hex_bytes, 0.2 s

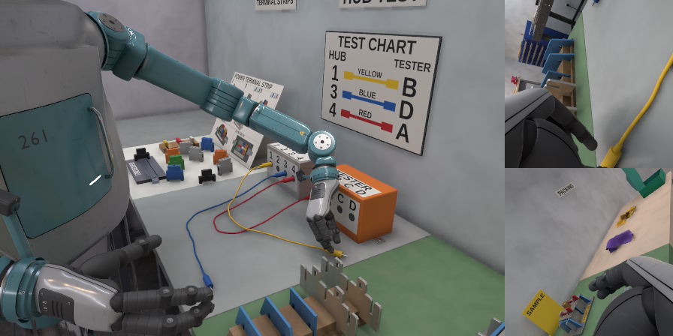R -93 270 353, 77 10 62, 62 10 -78, 96, tips 15 -12 123, 21 106 124, 4 106 125. L 173 480 713, 39 89 -23, 51 0 86, 13, tips 15 -26 125, 15 -65 126, 7 -44 74. Base. Camera 512, -1 38 92, 100 2 0

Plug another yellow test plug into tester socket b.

8008008008008008000008008008008008008008008008008537FC88180981D7FFF3A8017CC80780183B801800800800800800800
